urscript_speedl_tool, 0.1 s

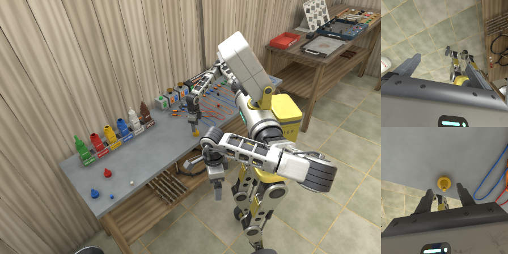R -64 1028 1190, 0 100 1, 27 -1 96, 58. L 17 734 547, 0 100 0, -13 0 99, 110. Base. Camera 1095, -6 65 76, 100 9 0

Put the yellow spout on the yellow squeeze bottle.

speedl(in_tool([0.008, -0.003, 0.121, 0.00, 0.00, 0.00]), a=5) # right
rq_move(122) # right
speedl(in_tool([0.000, 0.000, 0.000, 0.00, 0.00, 0.00]), a=5) # left
rq_move(0) # left
set_base([0.000, 0.000, 0.00])
